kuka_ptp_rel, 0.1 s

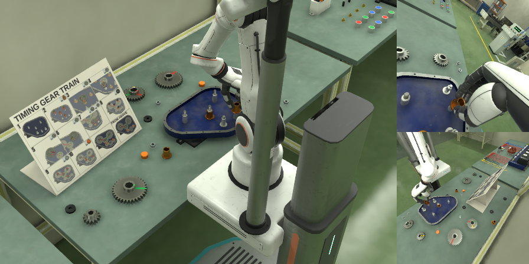R joints 22 11 134 -66 61 120, 359 -271 95, 1 -1 -100, -50 -86 1, 15, tips 22 47 176, 34 83 178, 9 84 177, -14 61 79, -31 59 72. Torso joints 540. Base. Camera -569 937 1322, 51 -54 -67, -73 -68 0

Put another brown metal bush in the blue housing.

PTP_REL {A1 -0.02, A2 0.56, A3 -0.01, A4 -0.20, A5 -0.41, A6 0.68}
GRIP(0.2)
